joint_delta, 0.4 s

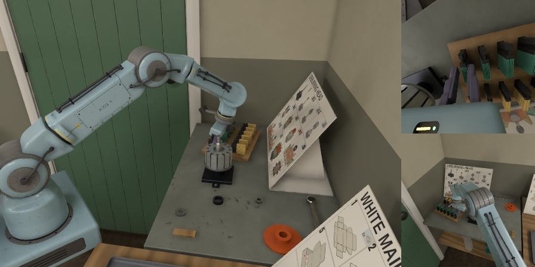R joints 3 57 0 67 -8 79 25, 683 6 55, -15 23 -96, 85 53 0, 17. Torso joints 481. Camera 63 -749 606, 52 71 -47, 81 -59 -1

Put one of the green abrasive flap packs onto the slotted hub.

R500500500500500500500483
